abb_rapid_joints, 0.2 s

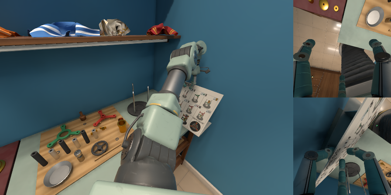R joints 31 122 -147 33 -14 105 -17, -201 -786 254, 0 0 -100, 71 71 0, 32, tips 0 -27 146, 19 11 147, -19 11 146. L joints 111 9 -88 89 -109 118 -48, 451 -29 273, 0 0 -100, 0 -100 0, 142, tips 0 82 147, 71 -41 147, -71 -41 147. Torso joints 316. Base. Head -84 32. Camera 32 -93 572, 9 -84 -53, -99 -10 0
T_ROB_R: MoveAbsJ [31.2,122.2,-146.7,32.5,-14.0,104.7,-17.2], vmax, fine, tool0;
T_ROB_R: g_MoveTo 31.7;
T_ROB_R: Set_thumb [0.0,-27.3,146.2];
T_ROB_R: Set_index [19.3,11.1,146.6];
T_ROB_R: Set_middle [-19.1,10.9,146.4];
T_ROB_L: MoveAbsJ [111.1,8.8,-87.8,88.7,-108.6,117.5,-48.1], vmax, fine, tool0;
T_ROB_L: g_MoveTo 142.1;
T_ROB_L: Set_thumb [0.0,82.0,146.6];
T_ROB_L: Set_index [71.1,-41.0,146.5];
T_ROB_L: Set_middle [-71.1,-41.0,146.5];
Set_torso [315.7];
Set_base [0.0,0.0,0.0];
Set_head [-84.0,32.1];

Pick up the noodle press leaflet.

T_ROB_R: MoveAbsJ [31.1,122.4,-146.2,32.7,-14.3,104.4,-17.0], vmax, fine, tool0;
T_ROB_R: g_MoveTo 30.9;
T_ROB_R: Set_thumb [0.0,-24.9,145.5];
T_ROB_R: Set_index [19.7,11.2,146.7];
T_ROB_R: Set_middle [-19.4,11.0,146.5];
T_ROB_L: MoveAbsJ [111.1,8.8,-87.8,88.8,-108.6,117.6,-48.1], vmax, fine, tool0;
